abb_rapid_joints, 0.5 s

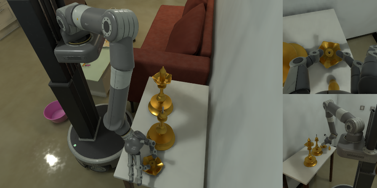R joints 40 70 -19 108 -23 -53 129, 448 -464 777, 57 -31 -76, -48 -88 0, 39, tips 0 -33 175, 30 121 160, 0 30 178, -30 123 159. Torso joints 874. Base. Camera 467 -830 1672, -8 66 -74, 100 8 -4
MoveAbsJ [40.3,69.6,-19.1,108.5,-22.6,-53.5,129.4], vmax, fine, tool0;
g_MoveTo 39.2;
Set_thumb [0.0,-32.7,175.3];
Set_index [30.3,121.0,160.3];
Set_middle [0.0,29.9,177.7];
Set_ring [-30.3,122.5,159.0];
Set_torso [874.3];
Set_base [0.0,0.0,0.0];

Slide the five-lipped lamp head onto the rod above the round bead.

MoveAbsJ [39.8,72.7,-19.2,105.7,-21.3,-53.7,129.8], vmax, fine, tool0;
g_MoveTo 23.6;
Set_thumb [0.0,-21.7,175.3];
Set_index [30.3,125.0,157.3];
Set_middle [0.0,18.9,177.7];
Set_ring [-30.3,125.4,156.3];
Set_base [0.1,0.0,0.0];
